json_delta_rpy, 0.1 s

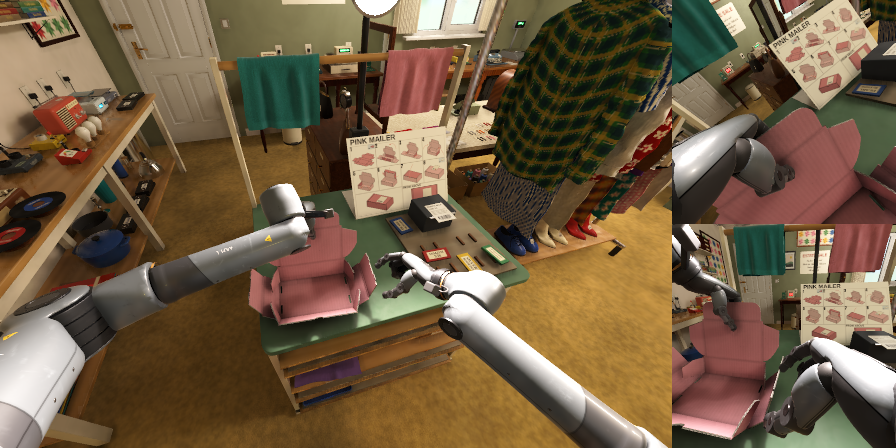R 487 -168 919, 15 63 -76, 99 -6 14, 40, tips 17 8 123, 27 85 125, 6 44 75, -13 40 66. L 632 9 960, 2 -15 -99, -100 7 -3, 0, tips 17 -37 122, 24 -52 124, 6 -49 123, -13 -47 121. Base. Head -6 43. Camera 132 -8 1455, 73 -7 -68, -10 -100 0

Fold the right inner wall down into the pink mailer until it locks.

{"left": {"position": {"x": 0.4, "y": -0.3, "z": -1.8}}}
